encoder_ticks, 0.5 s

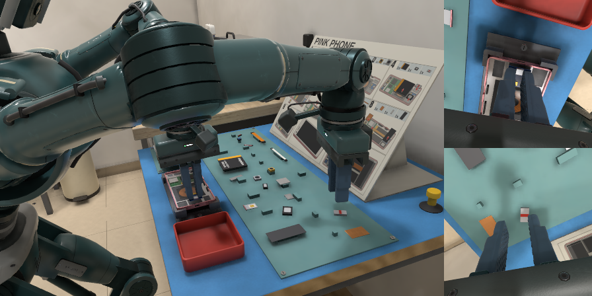R joints 116 41 -125 76 -68 79 -137, 548 -308 57, 1 -1 -100, 28 96 -1, 25. L joints 116 -17 -106 84 -62 71 3, 321 -170 42, 2 0 -100, -100 1 -2, 8. Torso joints 264. Base. Camera 222 -735 376, 26 88 -40, 95 -31 -9
3368,2520,631,2914,1279,2950,491,25,3372,1849,840,3004,1339,2851,2080,8,264,0,0,2048

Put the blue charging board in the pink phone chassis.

3368,2520,631,2914,1278,2950,491,25,3361,1845,830,3004,1335,2846,2081,6,264,0,0,2048
